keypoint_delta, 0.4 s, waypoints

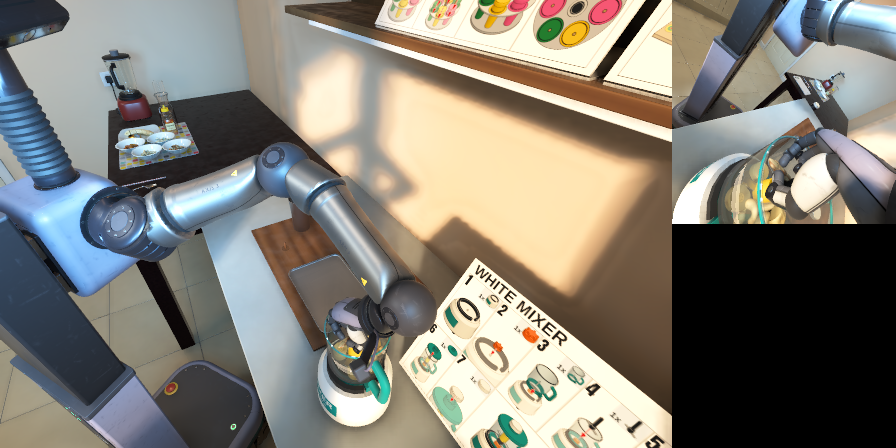R 15 523 329, 0 100 0, -68 0 74, 1, tips 15 28 90, 16 47 92, 6 37 54, -8 35 49. Base. Camera 726, 0 62 78, 100 1 0

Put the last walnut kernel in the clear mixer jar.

R500507500497501503503501497t501505498i501496498m500500500r500500500 B500500500
